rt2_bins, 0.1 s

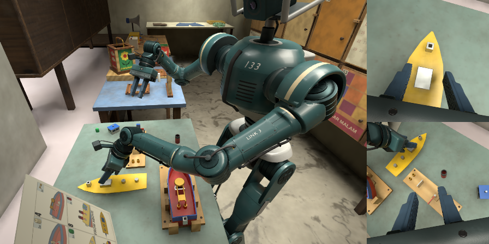R 401 -293 1064, 50 34 -80, 57 -82 0, 33. L 595 -86 860, 55 -17 -82, -28 -96 0, 51. Base. Camera 556 514 1441, -36 -76 -54, -91 41 2

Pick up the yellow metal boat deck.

0 128 128 128 128 128 128 179 127 129 122 128 128 128 143 128 128 128
